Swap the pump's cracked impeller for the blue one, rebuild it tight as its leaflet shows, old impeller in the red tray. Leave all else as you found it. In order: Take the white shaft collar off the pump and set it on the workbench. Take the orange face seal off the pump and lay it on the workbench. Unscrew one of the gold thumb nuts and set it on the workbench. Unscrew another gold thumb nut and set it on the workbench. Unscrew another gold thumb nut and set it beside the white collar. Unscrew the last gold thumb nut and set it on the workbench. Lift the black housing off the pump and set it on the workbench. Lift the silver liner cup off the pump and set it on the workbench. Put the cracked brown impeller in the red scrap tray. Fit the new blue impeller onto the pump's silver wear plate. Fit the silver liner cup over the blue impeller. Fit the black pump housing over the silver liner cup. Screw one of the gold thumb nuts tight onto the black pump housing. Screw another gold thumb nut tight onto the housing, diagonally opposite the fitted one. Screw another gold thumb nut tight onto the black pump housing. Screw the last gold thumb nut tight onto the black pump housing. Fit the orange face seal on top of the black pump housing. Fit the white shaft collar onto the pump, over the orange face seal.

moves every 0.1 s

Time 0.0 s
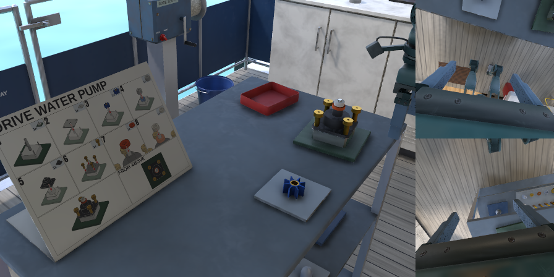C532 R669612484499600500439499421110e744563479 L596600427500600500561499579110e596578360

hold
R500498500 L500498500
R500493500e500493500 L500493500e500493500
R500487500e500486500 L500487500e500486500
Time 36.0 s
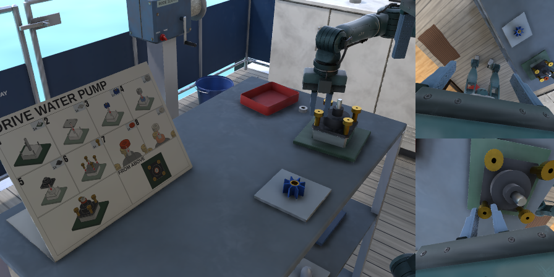C532 R578637506499600500600501491026e636585555 L582561403500600501491499600110e628541354

R500500500500442500500
R500500500500441500500
R500500500500441500500
R500500500500440500500
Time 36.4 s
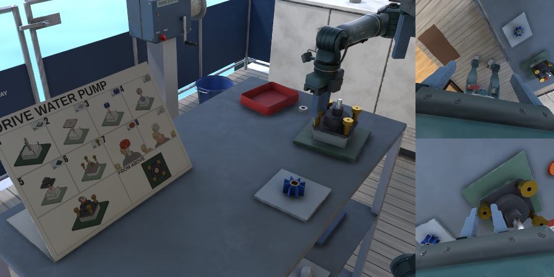C532 R578637506499600500570501571026e636585555 L582562403500600501491499600110e628541354

R500500500500440499500e501497501
R500500500500440499500
R500500500500440500500
R500500500500440500500
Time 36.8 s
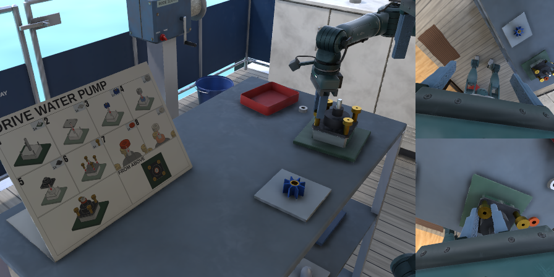C532 R578637506499600499488501599026e636584555 L582562403500600500491500600110e628540354

R500500500500440500500
R500500500500440500500
R500500500500441500500
R500500500500441500500e498496499
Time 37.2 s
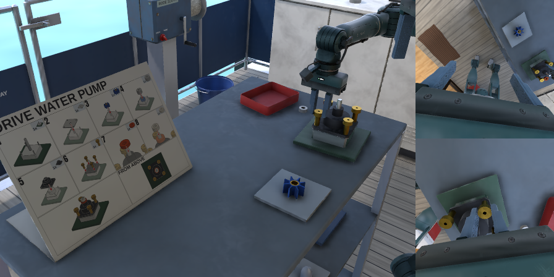C532 R578637506499600499415500553026e636584556 L582562403500600501491499600110e628540354

R500500500501440500500
R500500500501440500500
R500500500500440500500
R500500500500440500500
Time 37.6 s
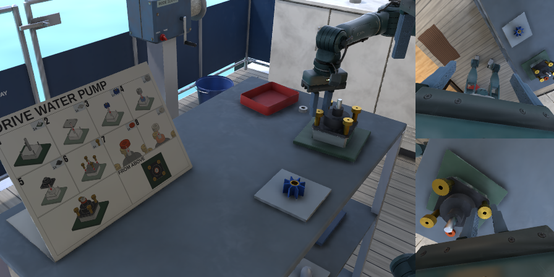C532 R578637506499600499406499466026e636584556 L582561403500600501491499600110e628541354

R500500500500441500500
R500500500500440500500
R500500500500441500500e500498500
R500500500500440500500
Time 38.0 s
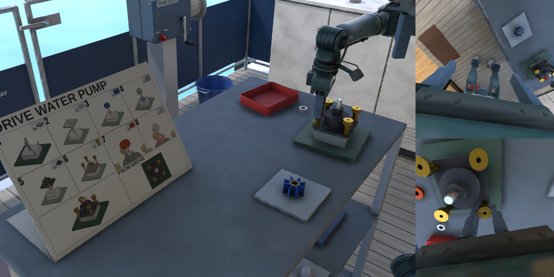C532 R578637506499600499467499406026e636584556 L582561403500600501491499600110e628540354

R501500500501440500500
R501500500501444500500
R501500500500465499500
hold
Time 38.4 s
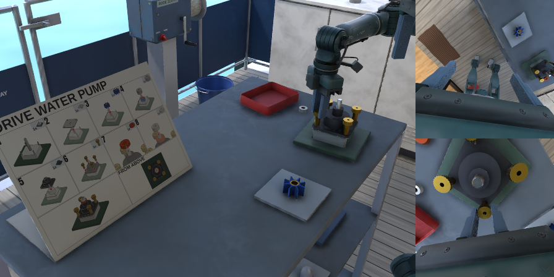C532 R578637506499600499531499405026e636584556 L582562403500600501491499600110e628540354

hold
R500500500500500500500
hold
R501500500500504500512
R501500500500525500500
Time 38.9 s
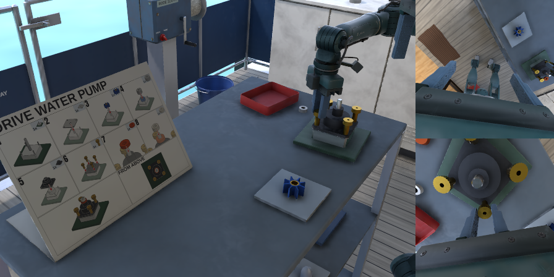C532 R578637506499600499524499403031e636584556 L582562403500600501491499600110e628540354

R500500500500547500500e498497499
R500500500500557500500
R500499500500560500500
R500499500500560500500
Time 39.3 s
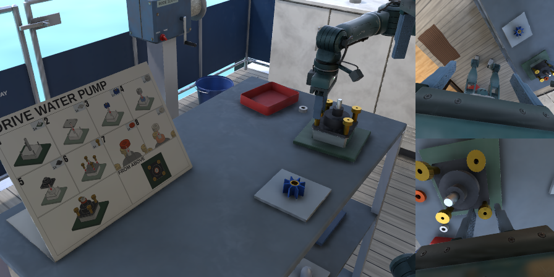C532 R578637506499600499443499418038e636583556 L582561403500600500491500600110e628541354

R499500500500560500500
R500501500500559500500
R500500500500559500500e500499500
R500500500500560500500
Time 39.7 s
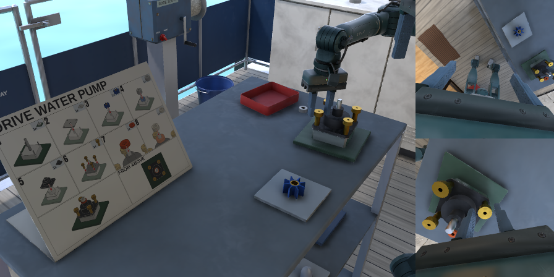C532 R578637506499600499400499493038e636584555 L582561403500600501491499600110e628541354

R500500500500560500500
R500500500500560500500
R500500500500560501500
R500500500500559500500e501498501
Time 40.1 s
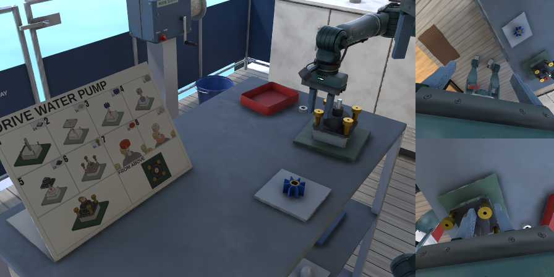C532 R578637506499600499432500574038e636584555 L582562403500600501491499600110e628540354

R500500500500560500500
R500500500500560500500
R500500500500559500500
R500500500500559500500
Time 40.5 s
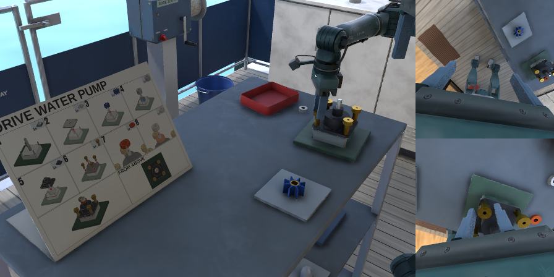C532 R578637506499600499515501599038e636584555 L582562403500600500491500600110e628540354

R500500500501560500500
R500500500501560500500e498498499
R500500500500560500500
R500499500500559501500
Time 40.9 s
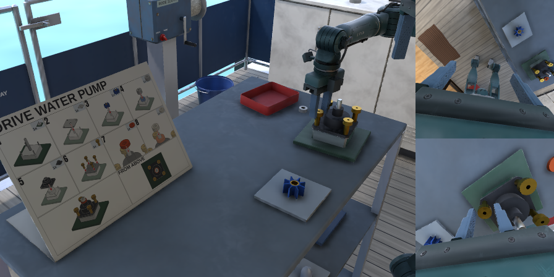C532 R578637506499600500587501550038e636584555 L582562403500600500491500600110e628541354

R500500500500560500500
R500500500500560500500
R500500500500555500478
R500500500500535500500
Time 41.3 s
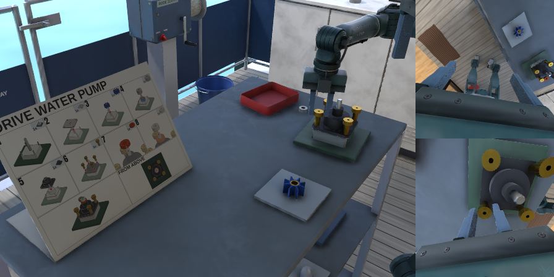C532 R578637506500600500595500470028e636585555 L582562403500600500491500600110e628541354

hold
R500500500500502500500
R500500500500496500500e501496501
R500500500500475500500
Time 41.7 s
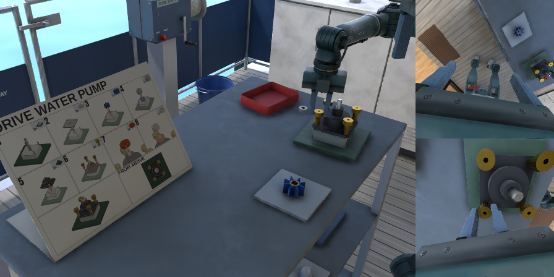C532 R578637506499600500596500472026e636585555 L582561403500600501491499600110e628541354

R500500500500453500500
R500500500500442500500
R500500500500440500500
R500500500500440500500
